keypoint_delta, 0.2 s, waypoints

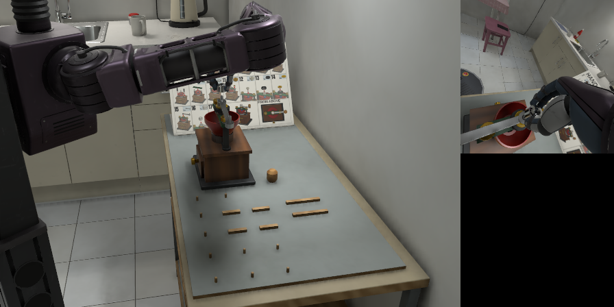R -24 389 1125, 0 100 -6, -80 4 60, 20, tips 13 22 104, 20 54 105, 5 56 105, -8 36 47, -18 35 43. Base. Camera 656, 0 46 89, 100 0 0

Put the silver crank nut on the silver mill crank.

R504507498482501513504499496t501512497i500495499m500494498r500499500l500500500 B500500500
